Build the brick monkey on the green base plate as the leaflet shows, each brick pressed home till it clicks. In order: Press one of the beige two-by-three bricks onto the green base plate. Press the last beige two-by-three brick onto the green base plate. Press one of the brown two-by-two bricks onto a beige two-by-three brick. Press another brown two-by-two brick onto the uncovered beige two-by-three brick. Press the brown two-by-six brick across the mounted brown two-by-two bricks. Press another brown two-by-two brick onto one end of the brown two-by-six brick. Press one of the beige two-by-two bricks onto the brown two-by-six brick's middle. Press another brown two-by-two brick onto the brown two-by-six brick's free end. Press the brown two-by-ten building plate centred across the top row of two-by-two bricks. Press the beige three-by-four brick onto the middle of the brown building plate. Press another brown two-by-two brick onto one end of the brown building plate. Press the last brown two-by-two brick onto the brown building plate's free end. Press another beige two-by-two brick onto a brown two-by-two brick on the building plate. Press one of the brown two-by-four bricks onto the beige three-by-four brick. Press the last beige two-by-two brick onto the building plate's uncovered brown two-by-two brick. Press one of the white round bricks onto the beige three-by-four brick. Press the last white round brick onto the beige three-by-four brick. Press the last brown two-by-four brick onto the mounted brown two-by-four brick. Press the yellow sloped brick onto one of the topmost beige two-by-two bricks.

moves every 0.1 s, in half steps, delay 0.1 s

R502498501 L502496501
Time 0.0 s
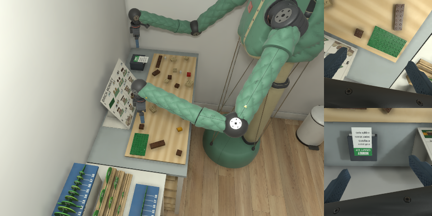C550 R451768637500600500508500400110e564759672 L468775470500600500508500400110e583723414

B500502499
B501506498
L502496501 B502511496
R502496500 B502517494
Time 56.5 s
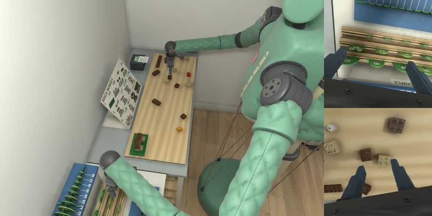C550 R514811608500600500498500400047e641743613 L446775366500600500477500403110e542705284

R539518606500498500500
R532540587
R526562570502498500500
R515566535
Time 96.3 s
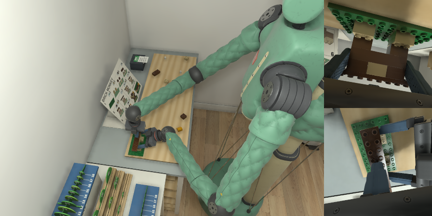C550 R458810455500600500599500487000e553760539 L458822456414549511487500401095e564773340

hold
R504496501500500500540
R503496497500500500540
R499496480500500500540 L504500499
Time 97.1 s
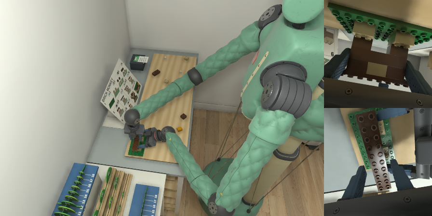C550 R457810446500600500599500487045e550759529 L458822456414549511487500401095e564772340

R493514440
R497526464
R499532488
R502522501
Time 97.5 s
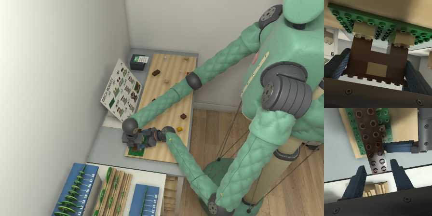C550 R455814435500600501599500487045e548759521 L458822456414549511487500401095e564773340

hold
R502498501
hold
hold
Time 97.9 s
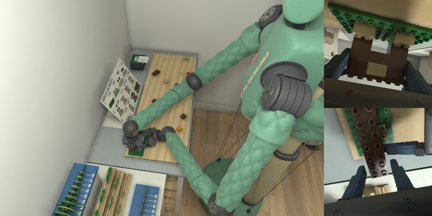C550 R455816435500600500599501487045e548759521 L458822456414549511487500401095e564773340

hold
R504496501500500500460
R504496501500500500460
R502498501500500500460
R502498501500500500469
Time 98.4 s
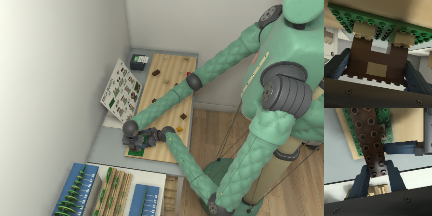C550 R455816435500600500599500487031e548759521 L458822456413549511487500401095e564773340

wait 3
R502494501
R502492501
R503488503
R503484503
R503482503 L502508500
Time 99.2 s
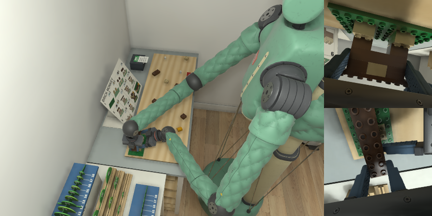C550 R455816435500600500599500487031e549759522 L458822456413549511487499401095e564773340

R502480501500500500500
R500480502 L502510500
R500480502
hold
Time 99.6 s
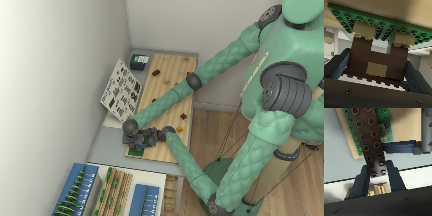C550 R455814435500600499599500487031e548759522 L458822456413549511487500401095e564773340

hold
hold
R502492501500500500500
R502486501498500500500
R503484503496500501500
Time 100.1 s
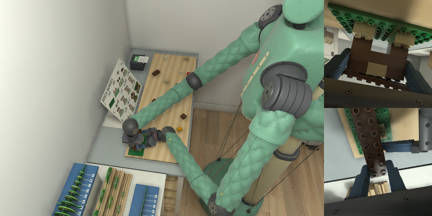C550 R455813436500600498599500487031e549759523 L458822456413549511487500401095e564773340

R503482503496500501500
R503484503496500501500
R503486503
R503490503500500498500
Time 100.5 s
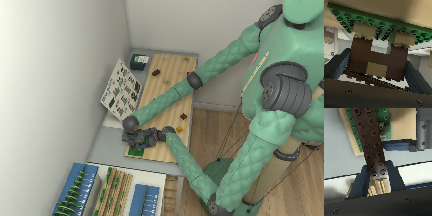C550 R456810436499600494599501487031e549760524 L458822456413548511487500401095e564773340

hold
hold
hold
R501490504498500500500
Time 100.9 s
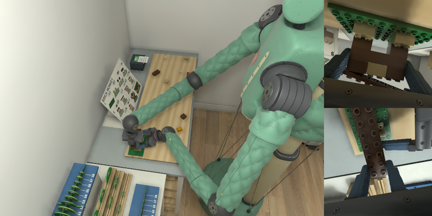C550 R456810436499600494599500487031e549760524 L458822456413548511487500401095e564773340

R501484504494500501500
R501480506490500502500
R503482505490500502500
R503482505492500502500
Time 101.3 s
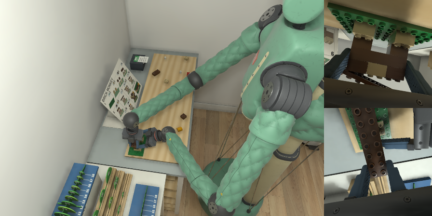C550 R456807437498599487599500487031e551761527 L458822456413548511487500401095e564773340

R501484506492500500500
R501484506
R503486505
hold
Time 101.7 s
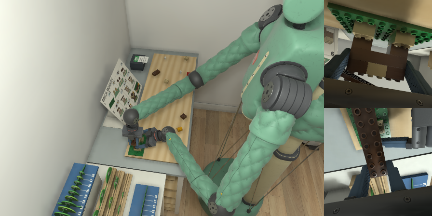C550 R456804437498599484599500487031e552761529 L458822456413548511487500401095e564773340

hold
R502496501
hold
hold
hold
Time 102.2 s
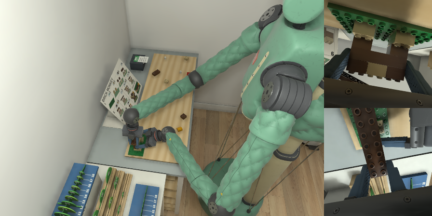C550 R456804437498599484599500487031e552761529 L458822456413548511487500401095e564773340

R503498503
hold
R503498503
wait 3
L502504500
L502500500500500498515
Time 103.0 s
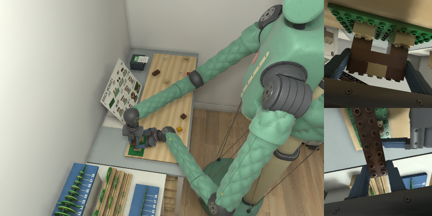C550 R456804438498599484599500487031e552761529 L458822456413548511487500401095e564773340

R502496501
hold
hold
L504494501
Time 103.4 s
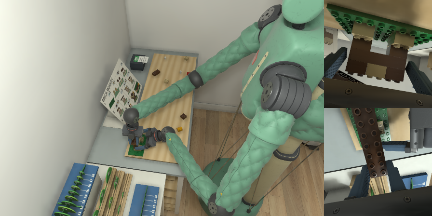C550 R456804438498599484599500487031e552761529 L458822456414549511487500401110e564773340

L516486500
R502498501 L533480498
R503506503506500500500 L550472496e514496482
R503514503514500499500 L559466496e517494479
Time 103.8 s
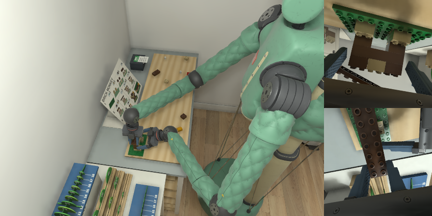C550 R456804438498599485599500487031e552761529 L463819455414549511487500401110e567772337

R501520506522500499500 L552468495e516496482
R500524506526500498500 L540476496e512498489
R500526506526500498500 L520486499
R500524506526500496500 L509494502
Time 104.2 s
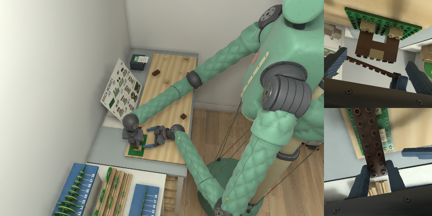C550 R456810439500600502599500487031e548758525 L472814454414549511487500401110e570772334

R500520508522500497500
R501512506516500498500 L502498501
R503506503
hold
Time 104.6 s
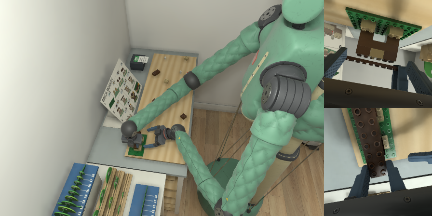C550 R455813440502599514599500487031e545756521 L472814454414549511487500401110e570772334

hold
hold
R504500501503500503500
R506502500504500507500
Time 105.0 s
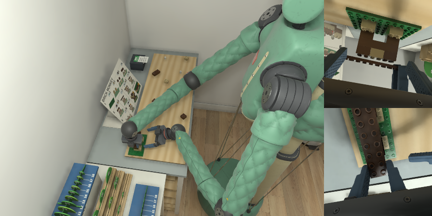C550 R455814440501599514599501487031e545756521 L472814454414549511487500401110e570772334

R504504501
R502502501
R502500501
R502500501
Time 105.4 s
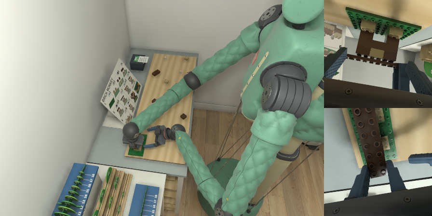C550 R456815440499599515599503487031e545756521 L472814454414549511487500401110e570772334

R502502501
R502502501
hold
hold
hold
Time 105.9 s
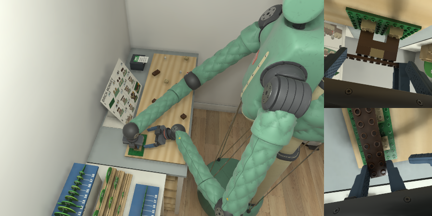C550 R456815440499599516599503487031e545756521 L472814454414549511487500401110e570772334

R502500501499500502511
hold
hold
hold
R503496503
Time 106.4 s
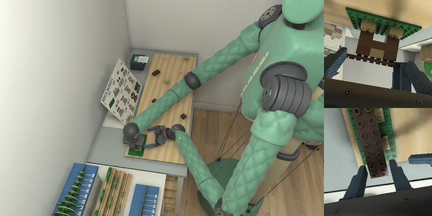C550 R456815440498599516599504487042e546757521 L472814454414549511487500401110e570772334

R504488509498500500500
R504482517496500501500
R507478535490500500500
R511478551486500501490
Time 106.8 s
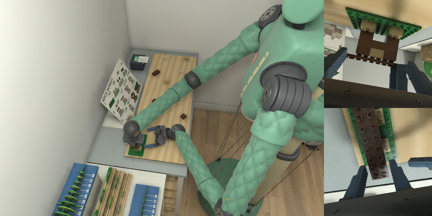C550 R456813443498599512599504487042e547757526 L472814454414549511487500401110e570772334

R511484559484500504500
R509490553484500504500
R508496541488500501500
R505496528492500500500
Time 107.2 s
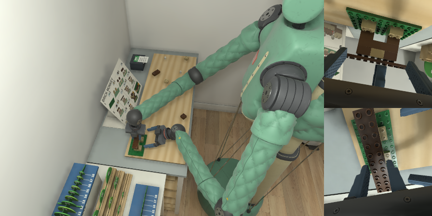C550 R458811454496600502599504486032e554760538 L472814454414549511487500401110e570772334

R503498514
hold
hold
hold
